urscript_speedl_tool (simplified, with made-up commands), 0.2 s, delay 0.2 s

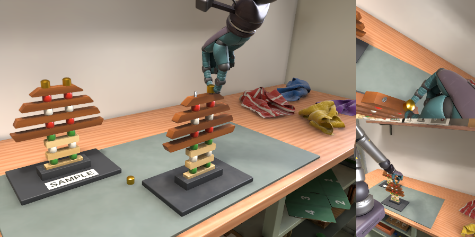R 85 148 644, 0 100 0, -42 0 91, 7, tips 16 31 124, 16 60 125, 7 45 70, -10 42 62, -22 41 56. Base. Camera 394, 1 33 94, 100 -4 0

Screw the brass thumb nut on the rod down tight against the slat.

speedl(in_tool([0.000, 0.000, 0.000, 0.00, 0.00, 0.00]), a=5)
rq_move(239)
set_thumb([-0.051, 0.029, 0.000])
set_index([0.048, -0.028, 0.000])
set_middle([0.000, 0.000, 0.000])
set_ring([0.000, 0.000, 0.000])
set_little([0.000, 0.000, 0.000])
set_base([0.000, 0.000, 0.00])
